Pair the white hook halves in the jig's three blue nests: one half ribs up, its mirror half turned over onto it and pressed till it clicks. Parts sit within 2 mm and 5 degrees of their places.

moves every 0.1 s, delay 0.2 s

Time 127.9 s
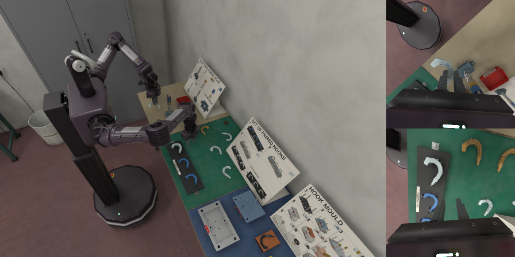C548 R498774466500600500576500565026e464680404 L437755535500600501538499592014e380664582

L511504440500507500500e539500461
L510508441500507500500e538504458
L509514443499508500500e534507458
L508524450499508499500e530513461
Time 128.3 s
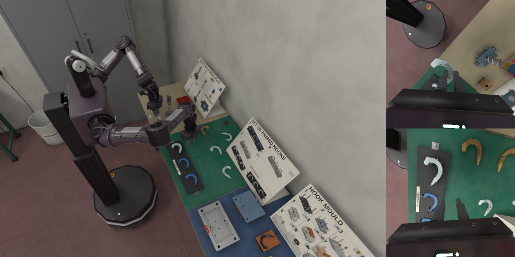C548 R498774466500600500576500565026e464680404 L443756508500600501549499587014e398663566

L507532460499507499500e527519465
L504532476499505499500e520522479
L501528489499503499500e514522490
L500518498e508515496
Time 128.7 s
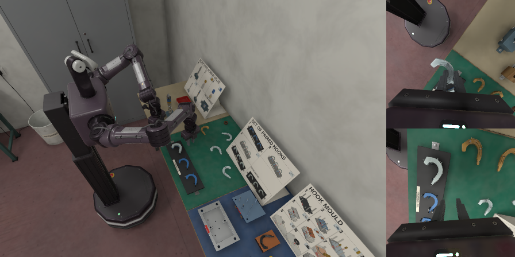C548 R498774466500600500576500565026e464680404 L447768487500600501558500581014e412668548

L499509501
L498503501500500500500
hold
hold
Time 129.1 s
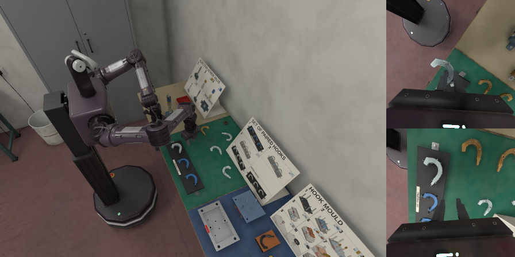C548 R498774466500600500576500565026e464680404 L447775486500600500559500580014e416674546

hold
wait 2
R498499501 L499500502
R498499502 L499500503
hold
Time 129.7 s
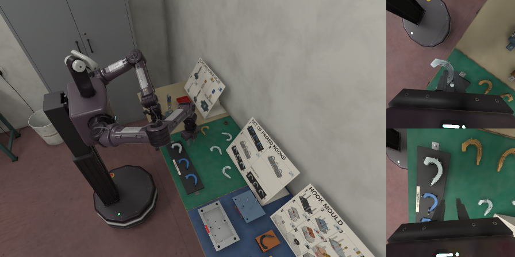C548 R498774466500600500576500565026e464680404 L447775485500600500559500580014e416674546

hold
hold
B501499500
B505494496
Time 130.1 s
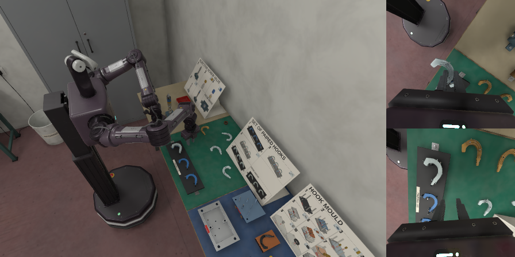C548 R498774466500600500576500565026e464680404 L447775486500600500559500580014e416674546

B511485491
B518474485
B525465480
B530459475
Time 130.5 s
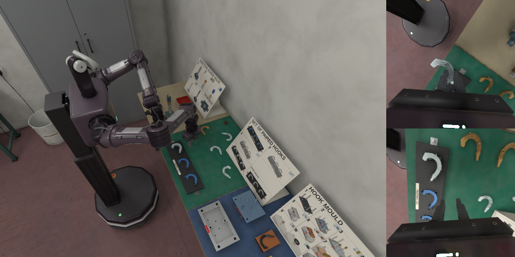C548 R502773462500600500577500563026e466680401 L451775483501600500561500579014e421674544

B533454472
B536450470
B536449470
B536449470
